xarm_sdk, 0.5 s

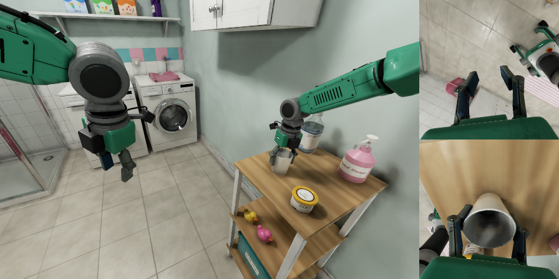R 603 -364 145, 0 0 -100, 0 -100 0, 66. L 448 152 303, 13 19 -97, -53 -82 -23, 45. Base. Head -8 31. Camera 132 -14 558, 85 -12 -52, -14 -99 0
right.set_servo_cartesian([603.3, -363.8, 145.1, 180.0, 0.0, -0.2])
right.set_gripper_position(484)
left.set_servo_cartesian([447.5, 152.5, 302.8, -166.6, 0.0, -32.9])
left.set_gripper_position(330)
base.move(0.0, 0.0, 0.0)
head.move(-8.1, 31.0)

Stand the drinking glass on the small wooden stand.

right.set_servo_cartesian([592.8, -354.9, 205.6, 180.0, 0.0, -0.2])
right.set_gripper_position(718)
left.set_servo_cartesian([448.4, 152.7, 302.3, -166.6, 0.0, -32.9])
base.move(0.0, 0.1, 0.0)
